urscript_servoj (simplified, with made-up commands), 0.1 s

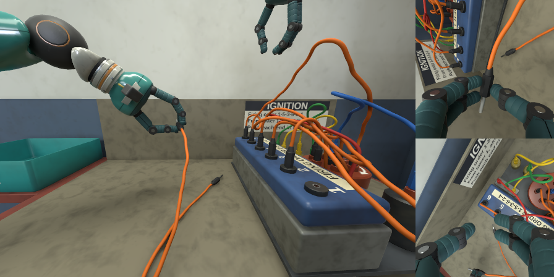R joints 132 58 -96 68 -72 84 2, 610 -212 1225, 37 -1 -93, -77 -56 -30, 25, tips 0 -21 145, 12 20 147, -12 20 146. L joints 71 57 -48 103 88 -48 -17, 557 45 1027, 37 -71 -60, -14 59 -79, 9, tips 0 15 146, 12 -11 147, -12 -12 146. Torso joints 469. Base. Head -4 13. Camera 201 -7 1071, 97 -7 -23, -7 -100 0
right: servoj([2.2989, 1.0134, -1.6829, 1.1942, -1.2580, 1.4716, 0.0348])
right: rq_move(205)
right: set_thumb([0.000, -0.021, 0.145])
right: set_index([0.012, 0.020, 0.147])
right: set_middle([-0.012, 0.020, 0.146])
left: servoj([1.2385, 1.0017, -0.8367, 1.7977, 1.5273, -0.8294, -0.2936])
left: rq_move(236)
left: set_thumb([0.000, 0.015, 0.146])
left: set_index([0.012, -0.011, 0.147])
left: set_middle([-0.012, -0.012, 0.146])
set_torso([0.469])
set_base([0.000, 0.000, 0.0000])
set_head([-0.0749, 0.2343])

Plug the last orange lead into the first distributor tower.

right: servoj([2.2982, 1.0124, -1.6832, 1.1929, -1.2581, 1.4718, 0.0343])
right: rq_move(203)
right: set_middle([-0.012, 0.021, 0.146])
left: servoj([1.1292, 1.0555, -0.7414, 1.8229, 1.6417, -0.6907, -0.1331])
left: rq_move(255)
left: set_thumb([0.000, 0.005, 0.142])
left: set_index([0.012, -0.002, 0.143])
left: set_middle([-0.012, -0.005, 0.143])
